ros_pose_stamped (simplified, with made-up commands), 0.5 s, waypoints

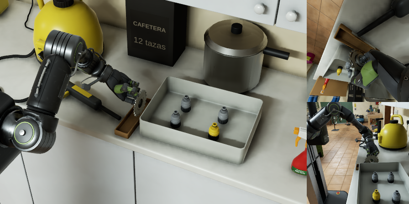R 505 -247 102, -2 -100 1, 38 -2 -93, 17, tips 19 28 97, 20 72 98, 6 51 62, -12 48 55, -26 46 51. Camera -658 -868 1222, 68 33 -65, 44 -90 0
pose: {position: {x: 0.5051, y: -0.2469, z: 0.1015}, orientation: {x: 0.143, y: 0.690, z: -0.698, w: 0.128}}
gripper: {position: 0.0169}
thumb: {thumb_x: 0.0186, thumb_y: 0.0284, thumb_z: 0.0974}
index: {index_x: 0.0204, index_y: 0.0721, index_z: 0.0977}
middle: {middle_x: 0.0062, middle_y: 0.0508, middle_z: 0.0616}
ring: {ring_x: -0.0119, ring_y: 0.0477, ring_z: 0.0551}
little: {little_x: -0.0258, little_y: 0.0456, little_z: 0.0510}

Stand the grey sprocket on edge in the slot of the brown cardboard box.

pose: {position: {x: 0.5047, y: -0.2520, z: 0.0910}, orientation: {x: 0.148, y: 0.690, z: -0.697, w: 0.128}}
gripper: {position: 0.0016}
thumb: {thumb_x: 0.0195, thumb_y: 0.0337, thumb_z: 0.0945}
index: {index_x: 0.0211, index_y: 0.0665, index_z: 0.0962}
middle: {middle_x: 0.0062, middle_y: 0.0509, middle_z: 0.0616}
ring: {ring_x: -0.0119, ring_y: 0.0478, ring_z: 0.0554}
little: {little_x: -0.0256, little_y: 0.0452, little_z: 0.0514}
